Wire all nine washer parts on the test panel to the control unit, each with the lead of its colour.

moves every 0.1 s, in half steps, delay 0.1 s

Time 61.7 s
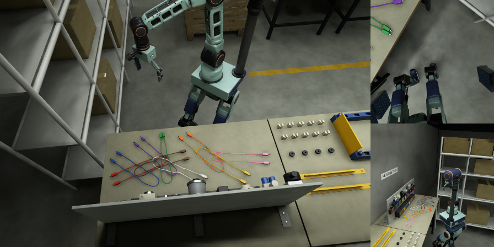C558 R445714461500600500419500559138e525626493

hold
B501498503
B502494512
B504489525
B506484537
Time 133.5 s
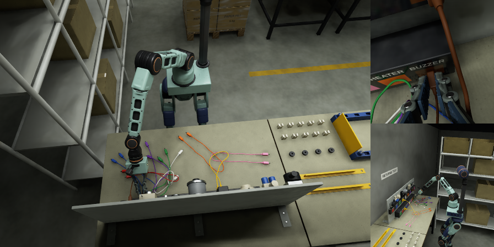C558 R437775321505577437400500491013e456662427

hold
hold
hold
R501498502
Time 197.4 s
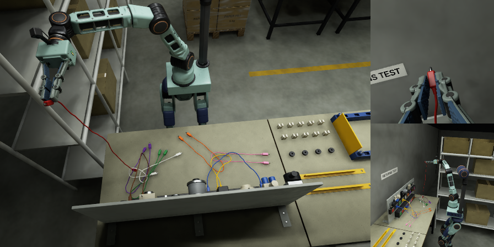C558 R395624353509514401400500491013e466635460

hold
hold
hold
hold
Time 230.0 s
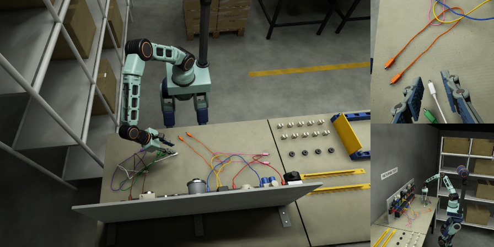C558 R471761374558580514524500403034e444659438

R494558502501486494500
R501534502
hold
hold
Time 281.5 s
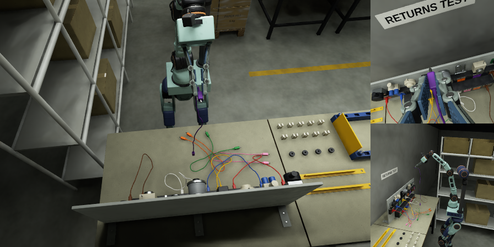C558 R505621353506571430400500491013e494629469

hold
hold
hold
hold
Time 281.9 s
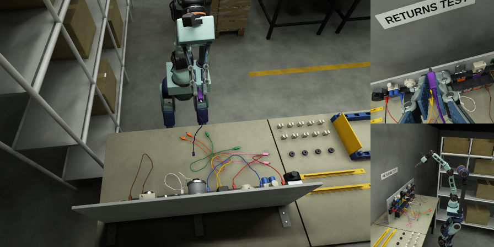C558 R505621353506571430400500491013e494629469

hold
hold
hold
hold
hold
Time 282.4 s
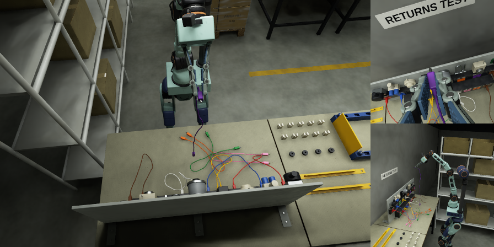C558 R505621353506571430400500491013e494629469

hold
hold
Re508500502
hold
hold
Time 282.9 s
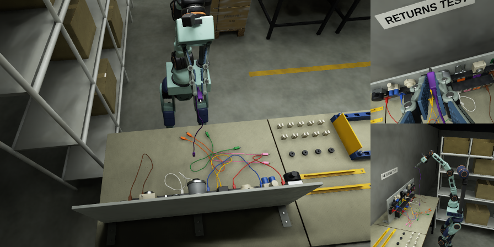C558 R505621353507571430400500491013e494629469

R472502504e502498511
R443506512e493496522
R414506519
R389508521
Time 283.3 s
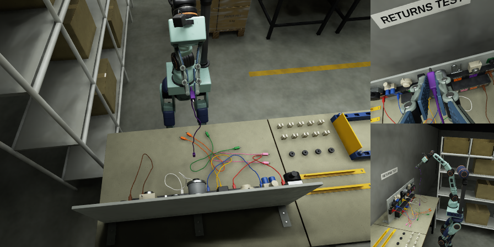C558 R497622355507571430400500491013e494628471

R377512522501500502500
R377512522
R376512523503502501500
R376512523503502501500
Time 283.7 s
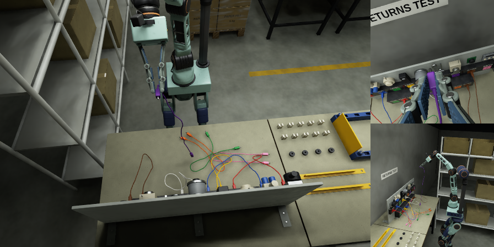C558 R470624360507571430400500491013e488627476

R377512522
R377512522501500502500
R376512523
R377512522503500501500
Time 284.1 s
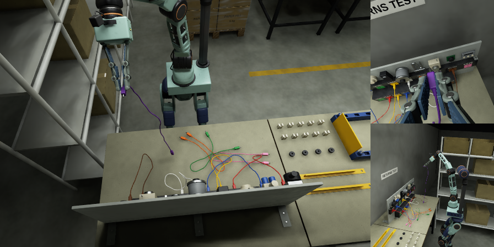C558 R443627365507572431400500491013e483629470

R385512522
R397518518
R434526513501502502500
R477536508
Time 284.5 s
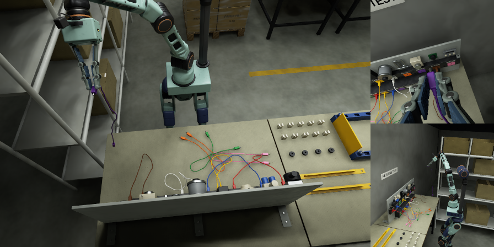C558 R419631370507573432400501491013e470634460

R523552502
R554570498503502501500
R575586498
R584592497503500501500
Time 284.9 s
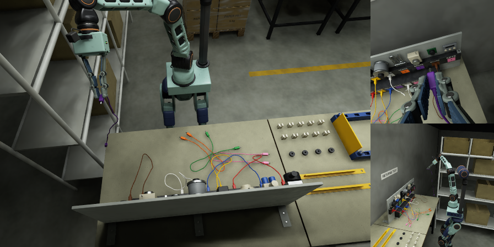C558 R425644370506573432400500492013e478630469

R586596496
R584594497504500499500
R583594495
R583594495504500499500
